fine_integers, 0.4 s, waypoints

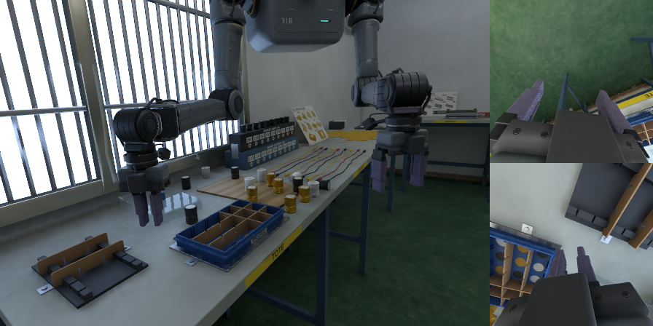R 359 -523 82, 0 0 -100, -31 -95 0, 22. L 463 34 121, 0 0 -100, 0 -100 0, 94. Base. Camera 950 -444 332, -94 23 -24, 25 97 -6
35900,-52308,8244,-31007,4851,-33,2210,46306,3358,12087,31413,0,11,9400,0,0,0

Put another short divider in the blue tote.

37787,-62244,8267,-28943,12093,-146,2210,46320,3314,12073,31416,0,-1,9400,5,7,-1
